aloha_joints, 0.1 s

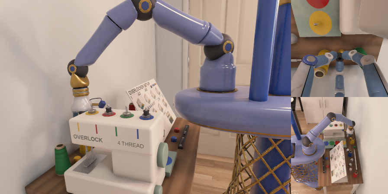R joints -38 58 -19 80 28 48 -52, 540 258 125, -6 6 -100, 50 86 3, 12, tips 0 -14 146, 13 7 146, -11 7 146. Torso joints 592. Base. Camera 88 794 414, 33 -91 -23, -94 -33 -4
[-0.660, 1.021, -0.326, 1.392, 0.493, 0.838, -0.909, 0.08, 0.000, -0.014, 0.146, 0.013, 0.007, 0.146, -0.011, 0.007, 0.146, 0.592, 0.000, 0.000, 0.000]

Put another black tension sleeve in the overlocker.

[-0.690, 0.924, -0.365, 1.407, 0.469, 0.930, -0.883, 0.00, 0.000, -0.004, 0.141, 0.000, -0.001, 0.138, 0.001, 0.002, 0.139, 0.591, 0.000, 0.000, 0.000]
